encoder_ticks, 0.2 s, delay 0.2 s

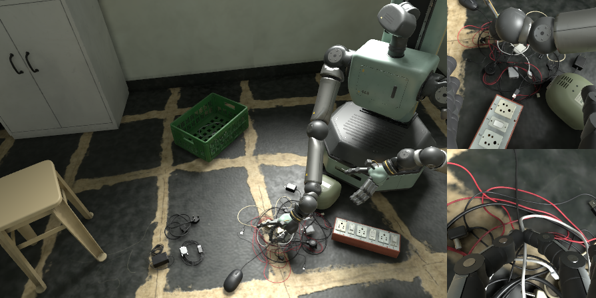R joints 45 -8 -54 30 20 -50 127, 769 -86 52, 65 -29 -70, -16 -95 25, 0, tips 0 -6 146, 23 85 142, 0 8 148, -23 82 143. L joints 20 44 -17 134 -72 -28 171, 486 102 307, 50 -58 -64, -77 -64 -1, 126, tips 0 76 145, 23 -74 147, 0 -74 147, -23 -74 147. Torso joints 68. Camera 1421 383 1405, -48 -54 -69, -68 73 -9
2557,1961,1438,2392,2279,1483,3496,0,0,-6,146,23,85,142,0,8,148,-23,82,143,2272,2550,1855,3572,1228,1729,3992,126,0,76,145,23,-74,147,0,-74,147,-23,-74,147,68

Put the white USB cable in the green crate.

2567,1953,1441,2368,2271,1494,3502,0,0,5,141,23,83,143,0,-8,140,-23,78,145,2271,2550,1855,3572,1229,1729,3992,126,0,76,145,23,-74,147,0,-74,147,-23,-74,147,68
